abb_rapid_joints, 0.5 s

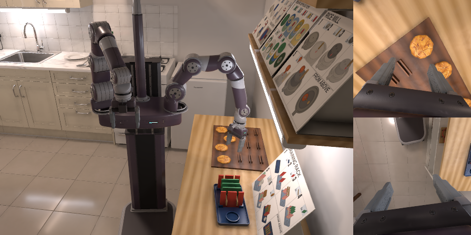R joints -27 7 5 114 0 55 27, 347 -37 389, 0 0 -100, 0 100 0, 94. L joints 84 32 42 91 8 23 32, 107 513 109, 4 -12 -99, -83 -56 3, 76. Torso joints 832. Base. Camera 1459 144 998, -89 3 -46, 4 100 0
T_ROB_R: MoveAbsJ [-27.5,6.8,4.5,114.3,0.1,54.5,27.4], vmax, fine, tool0;
T_ROB_R: g_MoveTo 94.0;
T_ROB_L: MoveAbsJ [84.0,31.6,41.5,91.1,8.5,22.5,32.4], vmax, fine, tool0;
T_ROB_L: g_MoveTo 75.7;
Set_torso [831.8];
Set_base [0.0,0.0,0.0];

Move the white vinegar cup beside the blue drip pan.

T_ROB_R: MoveAbsJ [-27.5,6.7,4.5,114.3,0.0,54.5,27.5], vmax, fine, tool0;
T_ROB_L: MoveAbsJ [102.1,37.9,38.8,84.5,1.8,23.1,37.5], vmax, fine, tool0;
Set_base [0.1,0.0,0.0];
